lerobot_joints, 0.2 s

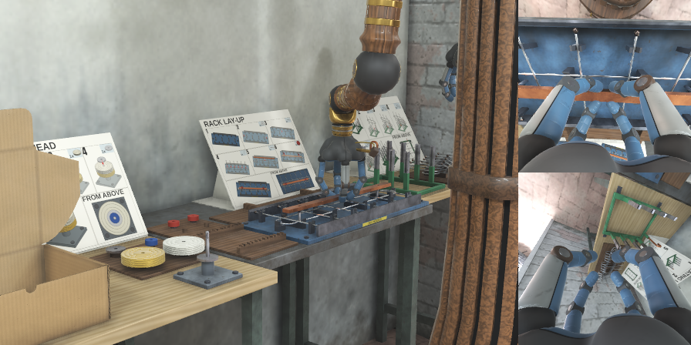R joints 9 -10 7 127 1 -98 -4, 502 -376 1128, 31 -10 -95, 93 -19 32, 44, tips 0 -32 179, 31 0 178, 0 31 178, -31 0 178. L joints -63 -9 37 89 6 -79 0, 462 111 864, 4 -2 -100, -90 43 -4, 29, tips 0 25 177, 22 4 176, -2 -24 176, -22 -5 176. Torso joints 717. Base. Camera -1326 1398 1353, 85 -48 -19, -49 -87 0
{"right_j1.pos": 9.4, "right_j2.pos": -10.4, "right_j3.pos": 7.4, "right_j4.pos": 127.1, "right_j5.pos": 0.8, "right_j6.pos": -97.8, "right_j7.pos": -4.2, "right_grip.pos": 22, "right_thumb_x.pos": 0.0, "right_thumb_y.pos": -32.0, "right_thumb_z.pos": 179.1, "right_index_x.pos": 31.2, "right_index_y.pos": 0.0, "right_index_z.pos": 178.5, "right_middle_x.pos": 0.0, "right_middle_y.pos": 31.2, "right_middle_z.pos": 178.5, "right_ring_x.pos": -31.2, "right_ring_y.pos": 0.0, "right_ring_z.pos": 178.5, "left_j1.pos": -63.0, "left_j2.pos": -9.5, "left_j3.pos": 36.9, "left_j4.pos": 89.2, "left_j5.pos": 5.9, "left_j6.pos": -79.0, "left_j7.pos": 0.1, "left_grip.pos": 15, "left_thumb_x.pos": 0.0, "left_thumb_y.pos": 24.7, "left_thumb_z.pos": 176.6, "left_index_x.pos": 21.5, "left_index_y.pos": 4.1, "left_index_z.pos": 176.0, "left_middle_x.pos": -2.3, "left_middle_y.pos": -23.6, "left_middle_z.pos": 176.3, "left_ring_x.pos": -22.3, "left_ring_y.pos": -4.6, "left_ring_z.pos": 176.1, "t1.pos": 717.1, "forward.pos": 0.0, "left.pos": 0.0, "turn_left.pos": 0.0}

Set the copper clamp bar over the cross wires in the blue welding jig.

{"right_j1.pos": 9.4, "right_j2.pos": -10.4, "right_j3.pos": 7.5, "right_j4.pos": 127.1, "right_j5.pos": 0.9, "right_j6.pos": -97.7, "right_j7.pos": -4.2, "right_grip.pos": 22, "right_thumb_x.pos": 0.0, "right_thumb_y.pos": -32.7, "right_thumb_z.pos": 178.2, "right_index_x.pos": 31.5, "right_index_y.pos": 0.0, "right_index_z.pos": 178.6, "right_middle_x.pos": 0.0, "right_middle_y.pos": 31.5, "right_middle_z.pos": 178.6, "right_ring_x.pos": -31.5, "right_ring_y.pos": 0.0, "right_ring_z.pos": 178.6, "left_j1.pos": -62.9, "left_j2.pos": -9.5, "left_j3.pos": 36.9, "left_j4.pos": 89.4, "left_j5.pos": 5.9, "left_j6.pos": -79.0, "left_j7.pos": -0.1, "left_grip.pos": 7, "left_thumb_x.pos": -3.0, "left_thumb_y.pos": 2.7, "left_thumb_z.pos": 162.7, "left_index_x.pos": -3.2, "left_index_y.pos": -16.8, "left_index_z.pos": 159.5, "left_middle_x.pos": 16.2, "left_middle_y.pos": 3.4, "left_middle_z.pos": 157.3, "left_ring_x.pos": 3.5, "left_ring_y.pos": 16.5, "left_ring_z.pos": 158.2, "t1.pos": 717.4, "forward.pos": -0.1, "left.pos": 0.0, "turn_left.pos": 0.0}
